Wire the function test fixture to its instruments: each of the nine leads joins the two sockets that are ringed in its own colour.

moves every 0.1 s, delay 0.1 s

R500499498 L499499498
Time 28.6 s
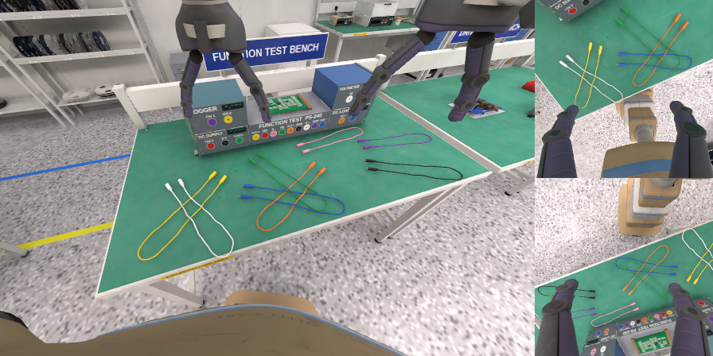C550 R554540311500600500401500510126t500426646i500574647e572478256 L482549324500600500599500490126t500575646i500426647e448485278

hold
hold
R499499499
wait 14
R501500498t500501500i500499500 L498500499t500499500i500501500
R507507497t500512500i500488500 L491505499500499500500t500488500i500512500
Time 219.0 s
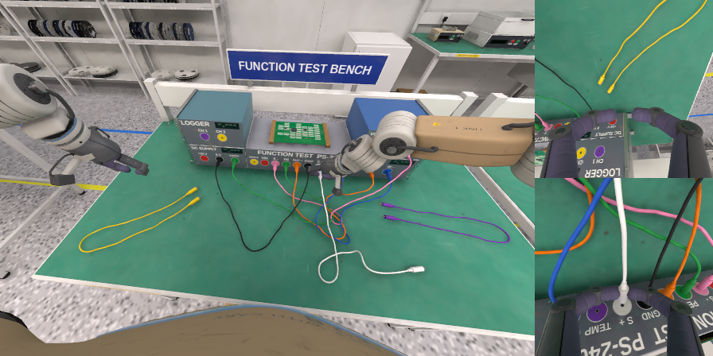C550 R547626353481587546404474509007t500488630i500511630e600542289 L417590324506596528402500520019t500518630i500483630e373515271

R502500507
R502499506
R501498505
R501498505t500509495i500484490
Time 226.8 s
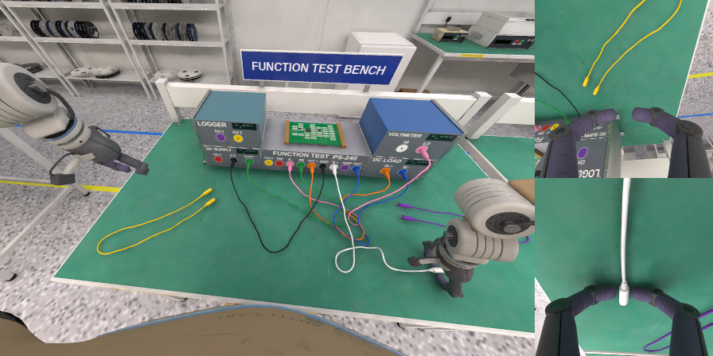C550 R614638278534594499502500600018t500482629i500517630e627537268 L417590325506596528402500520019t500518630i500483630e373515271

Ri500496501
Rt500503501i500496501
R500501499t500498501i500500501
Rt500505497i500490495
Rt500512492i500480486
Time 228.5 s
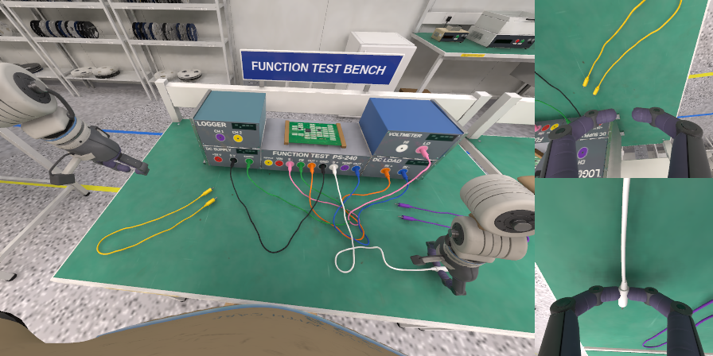C550 R614634278534594500501500600006t500488628i500511629e628534267 L417590325506596528402500520019t500518630i500483630e373515271

R502457508497480504500t500508495i500487492
R503447516497473504500t500510494i500484490
R496447521497470504500t500512492i500481487e504468475
R489451525497468504500t500514491i500479485e496466485
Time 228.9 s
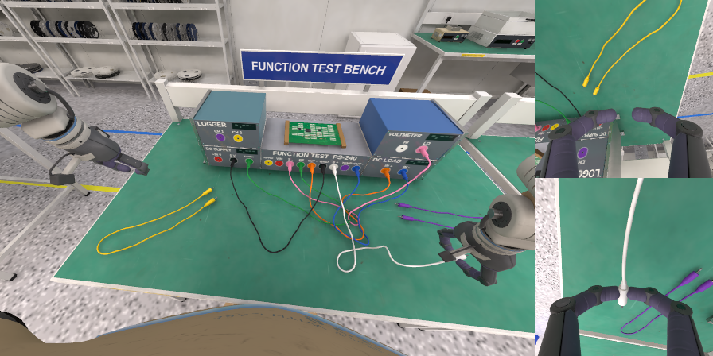C550 R614620280529596504479502598006t500488629i500511630e633525255 L417590325506596528402500520019t500518630i500483630e373515271

R485460537498467504500t500516489i500476482e490473498
R485468549498467503500t500517488i500474480
R487475557499466502500
R489482558501467502500t500518487i500473479
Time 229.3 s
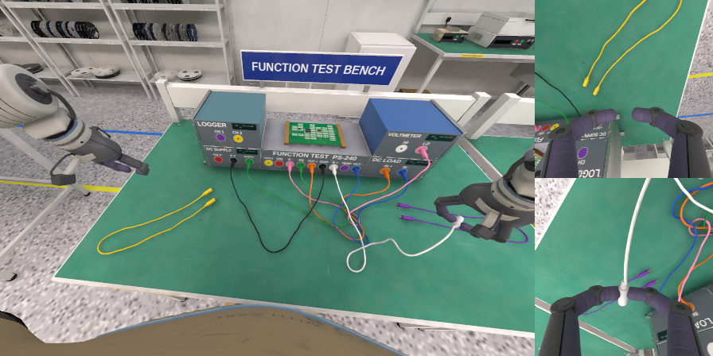C550 R609601297518597513433503574006t500488629i500511629e630514253 L417590325506596528402500520019t500518630i500483630e373515271

R492489559502467502500t500518488
R496497557503468501500
R500504551504471500500
R502507542504476499500
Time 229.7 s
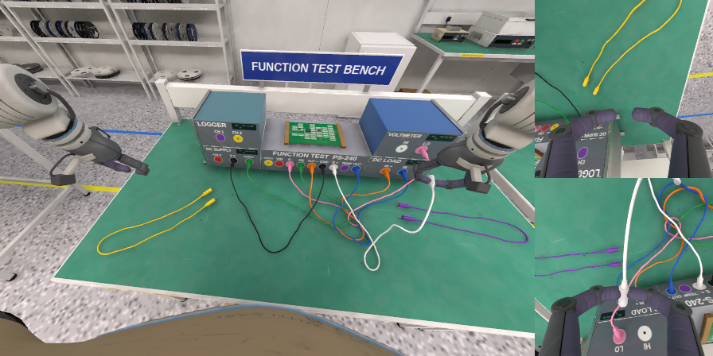C550 R605596319509598519409501541005t500489629i500511630e624513262 L417590325506596528402500520019t500518630i500483630e373515271

R503508532504484499500e492514517
R503507522503492500500e495516514
R502504510501497500500e497511509
R501501502t500515490i500476483
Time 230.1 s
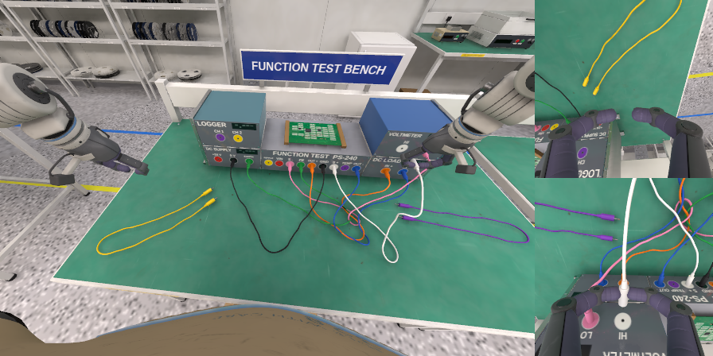C550 R606599337502597525401500511005t500489629i500511630e620517269 L417590324506596528402500520019t500518630i500483630e373515271

Rt500512493i500481488
R501499498501500500500t500508496i500486492
hold
hold
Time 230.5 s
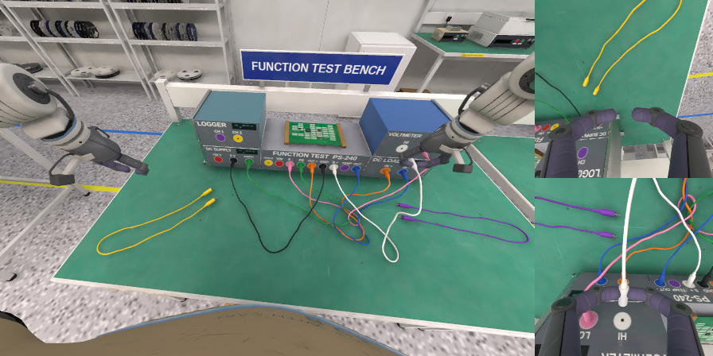C550 R606600338502597525401500510006t500488629i500511630e620518270 L417590324506596528402500520019t500518630i500483630e373515271

R500499499
R500499503
R500499510498499500500
R501500516497498500500
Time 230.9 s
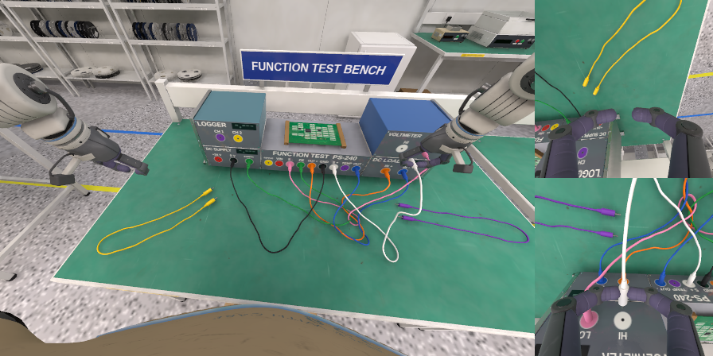C550 R606600338502597526401500510006t500488630i500511630e620518270 L417590324506596528402500520019t500518630i500483630e373515271

R501501517
R501500515
R501500512
R501500509
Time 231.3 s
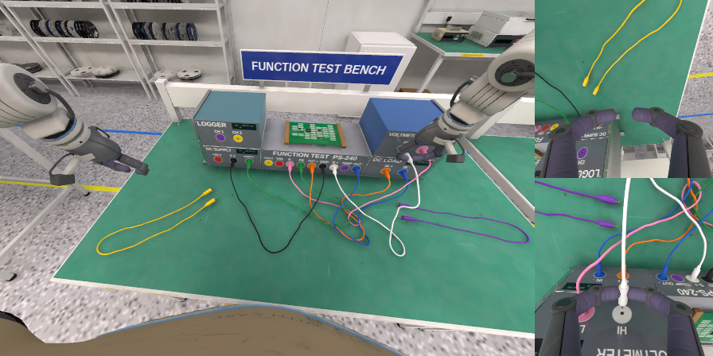C550 R606600345502597523400500508006t500488630i500511630e614520276 L417590324506596528402500520019t500518630i500483630e373515270

R501500507
R501500506
R501499505
R501498505e493507507
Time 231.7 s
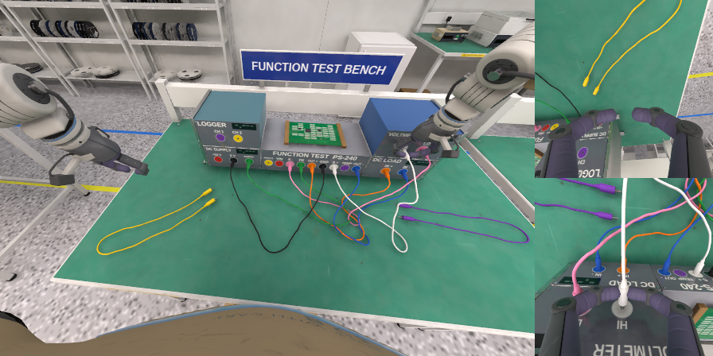C550 R607601349502597523400500508006t500488630i500511630e610521279 L417590324506596528402500520019t500518630i500483630e373515271

R501498505t500511493i500483489
R501500505t500513492i500480487
R501499505t500514490i500478484
R501498505t500516489i500475482
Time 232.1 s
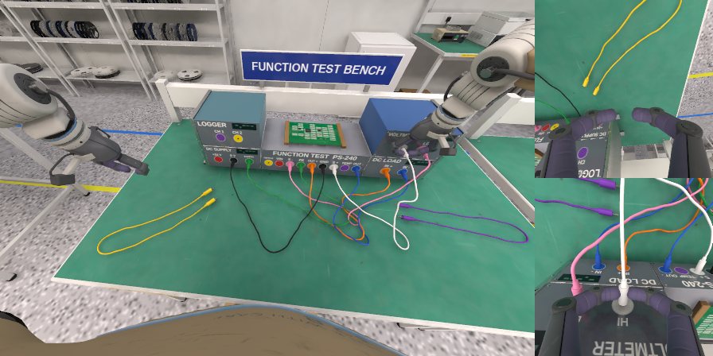C550 R607601351502597522400500508006t500488629i500511630e608523282 L417590325506596528402500520019t500518630i500483630e373515271

R501498506t500517488i500473479
R501498507t500518488i500472478
R501498507
R501498506
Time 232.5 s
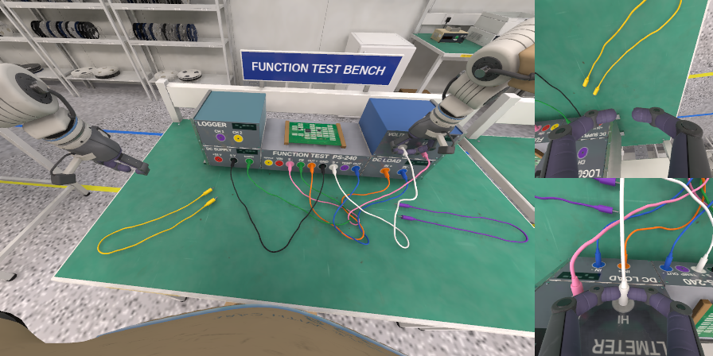C550 R607601353502597522400500508006t500489629i500511630e606523283 L417590325506596528402500520019t500518630i500483630e373515272

R501498507
R501498508
R501499508
R501499506
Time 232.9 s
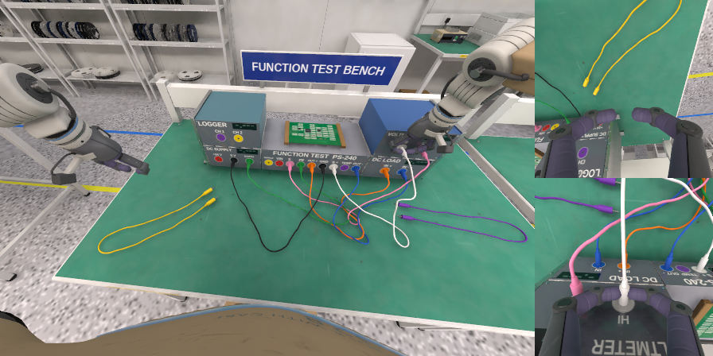C550 R608601354502598522400500509005t500489629i500511630e605524285 L418590325506596529402500520019t500518630i500483630e373515273

R500498503
R500498502
hold
R500498502
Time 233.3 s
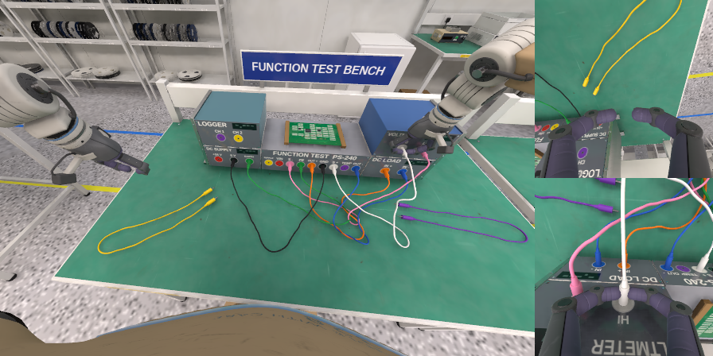C550 R607601353502597523400500509005t500489629i500511630e606524284 L417590325506596528402500520019t500518630i500483630e373515272

hold
hold
R501498501t500510494i500483490 L509505501
R501499499500500500500t500501499i500497499 L518511503500502500500
Rt500498500i500501500 L526517504501507499500
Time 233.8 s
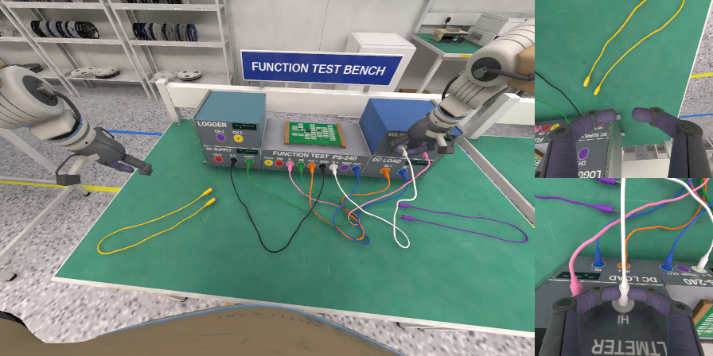C550 R608601353502597523400500509006t500489629i500511630e607523283 L420592326506596528402500521019t500518630i500483630e374515273

R501498499t500496500i500503500 L532521505503513498500
R501496498t500494500i500505500 L539526506505518497500e508517522
R500493495t500494501i500505500 L544530507506521496500e511521525
R499491487t500497501 L545533507506522496500e514521526
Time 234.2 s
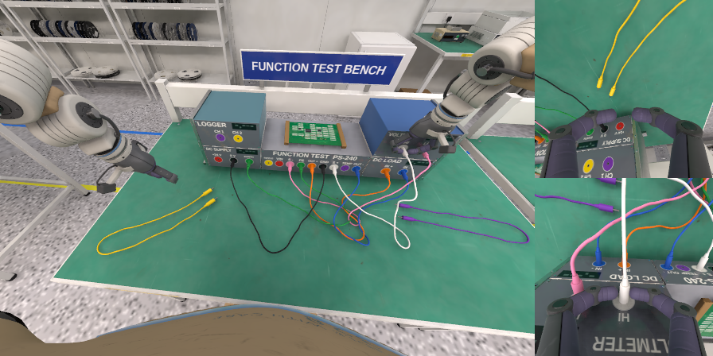C550 R608600352502597523400500509015t500483629i500515630e607523282 L434602328515594530408502540019t500518630i500483630e378518280

R497490477501499500500i500501500 L543534507507521496500e515523525
R496491461502498500500t500501500 L535533505507518496500e510526519
R494493447502497501500 L526533504507516496500e506526513
R493501437502496501500 L514528501505511498500
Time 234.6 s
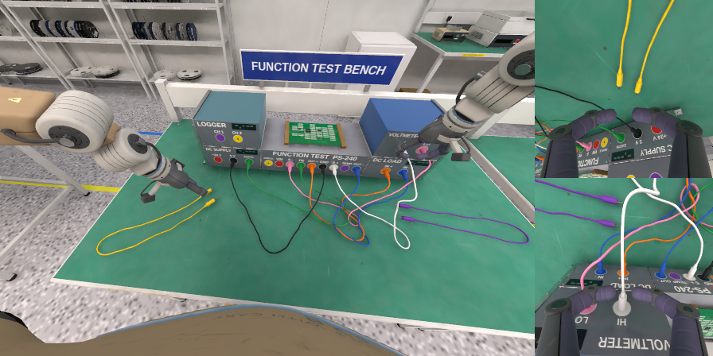C550 R606597341502597525400500507019t500482630i500518631e616519274 L450617331528591532423501564019t500518630i500483630e385527290

R493509435502496500500 L505521500504506499500
R493513440502497500500e529511462 L501511500
R494514449501497501500e521511469 L499503500
R495512458 L499500500
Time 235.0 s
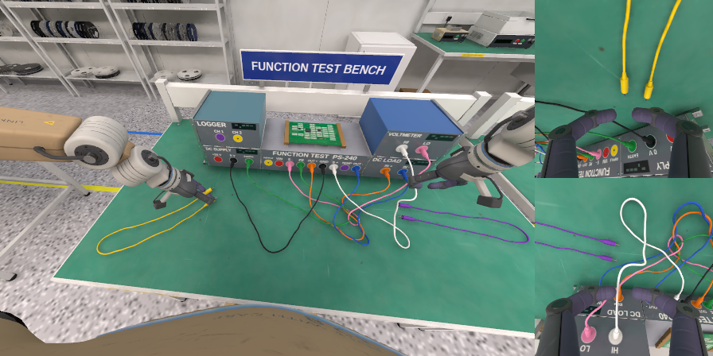C550 R603601316501596529400500502019t500482630i500518630e632522256 L453624332532589533428500570019t500518630i500483630e385534293

R496508470500499500500
R497504483500499500500
hold
hold
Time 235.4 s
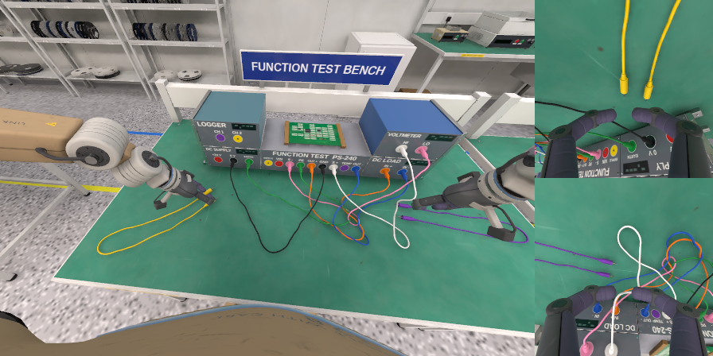C550 R602604306500595530400500500019t500482630i500518630e637526248 L453625332532589533428500570019t500518630i500483630e385534293

hold
L498510498500501500500e498513500
L497521497e497522500
L496526497
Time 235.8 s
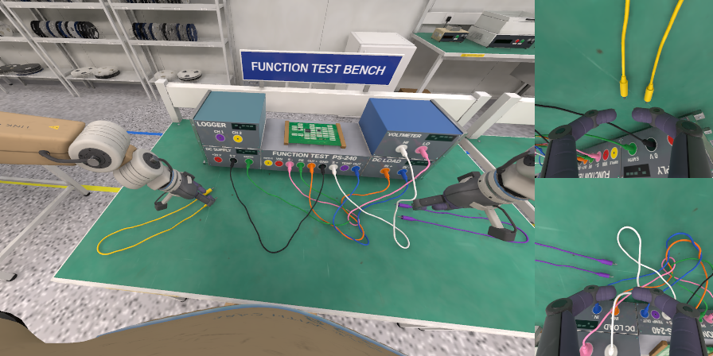C550 R602604306500596530400500500019t500482630i500518630e637526248 L453628332532589533429500570019t500518630i500483630e385536293

L497524498
R500499499 L499520498
L500513498
L499506499
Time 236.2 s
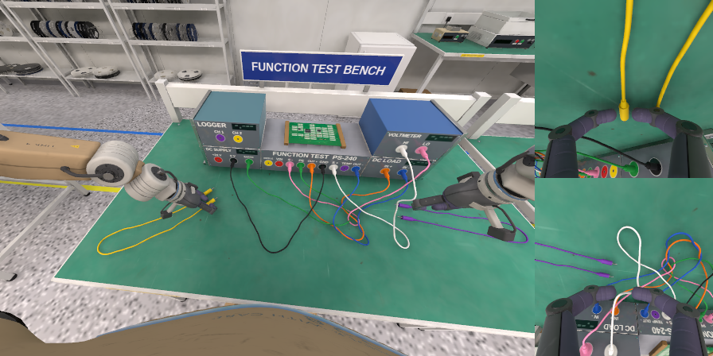C550 R602605306500596530400500500019t500482630i500518630e637526248 L452638331532589533429500570019t500518630i500483630e385544293

hold
hold
Li500499501
Lt500495501i500504501
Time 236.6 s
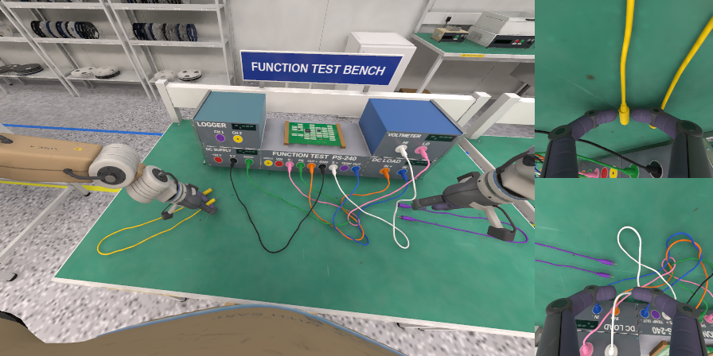C550 R602605306500596530400500500019t500482630i500518630e637526248 L452639331532589533429500570018t500518629i500483630e385545294

hold
Li500504501
Lt500497500i500505500
Lt500499499i500505498
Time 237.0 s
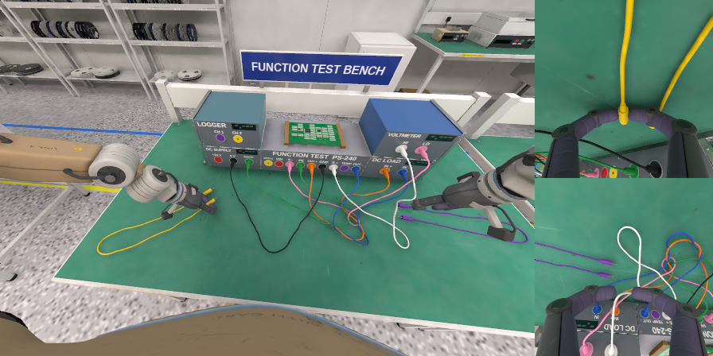C550 R602605306500596530400500500019t500482630i500518630e637526248 L452639331532589533429500570010t500513630i500486630e385545294

Lt500492494i500515490
Lt500485489i500524482
Lt500484488i500525480
Lt500483488i500527480
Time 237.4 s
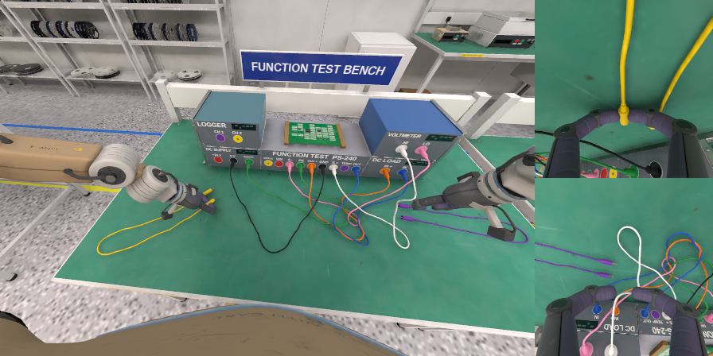C550 R602605306500596529400500500019t500482630i500518630e637526248 L452639331532589533429500570007t500512629i500488629e385545294

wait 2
L500499498t500483488
hold
L500497499
L500495499
L500489499t500484489i500525481
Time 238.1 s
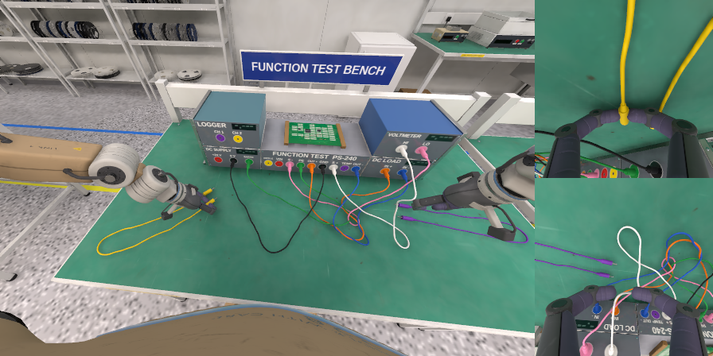C550 R602605306500596529400500500019t500482630i500518630e637526248 L452638331532589533429500570007t500512629i500488630e385545293

L500482499t500487492i500521486
L500478500499495500500t500491494i500516490
L502475500497490501500t500492496i500513493
L508469500496483501500
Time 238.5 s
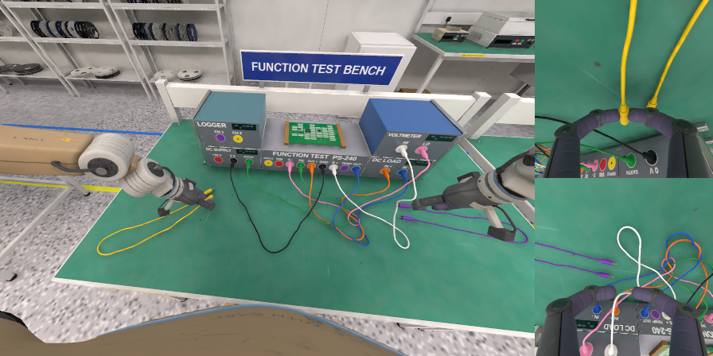C550 R602605306500596530400500500019t500482630i500518630e637526248 L452632331530589533426500567007t500512629i500489630e384542293

L514464501496476502500t500491495i500515491e534468520
L523465504496472503500t500489493i500517489
L530469505497471503500t500487492i500520487
L533476505498473502500t500486490i500523484
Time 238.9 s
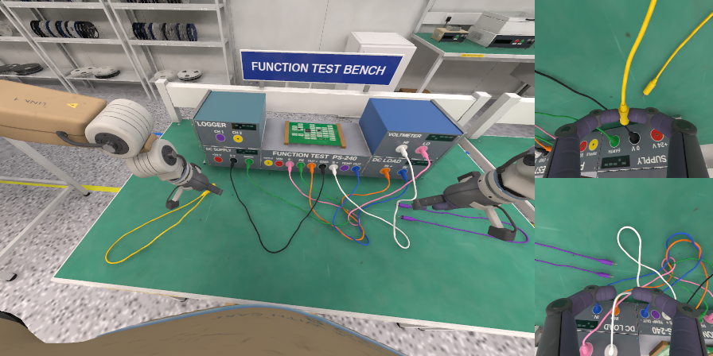C550 R602604306500596529400500500019t500482630i500518630e637526248 L459618333516592536408501538007t500512629i500489630e397530300

L529484505499478501500t500484489i500525481
L524490504499485501500t500483487i500527478
L517494502500493501500t500484489i500526481
L509496501500497500500t500487491i500521485
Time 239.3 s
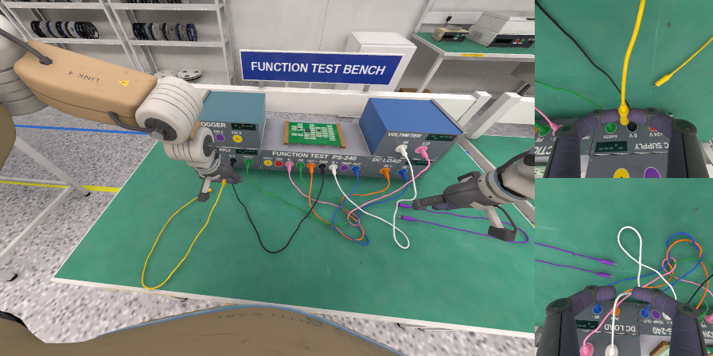C550 R602604306500596529400500500019t500482630i500518630e636526248 L470612335504593537401500511007t500512629i500488630e418523306

Lt500491494i500516490
Lt500493495i500513492
L499499499
hold
hold
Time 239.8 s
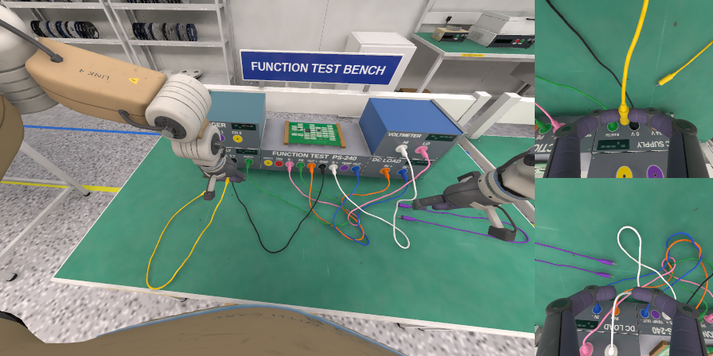C550 R602604306500596530400500500019t500482630i500518630e637526248 L471612335503593537400500510007t500512629i500489630e422522306

hold
L498500499
hold
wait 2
B500496500
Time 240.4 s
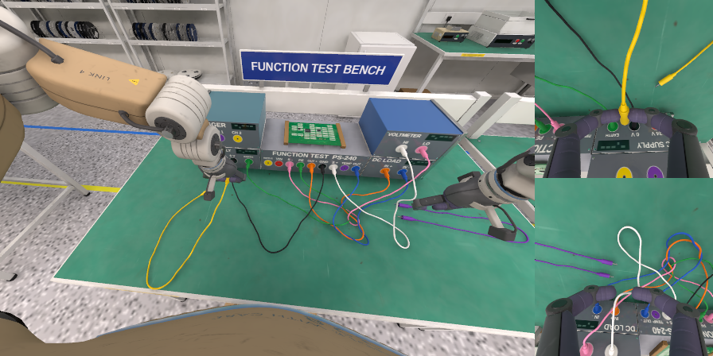C550 R602604306500596530400500500019t500482630i500518630e637526247 L471612335503593537401500510007t500512629i500489630e422523306

B500484500
B501468499
B501456499
B501450499
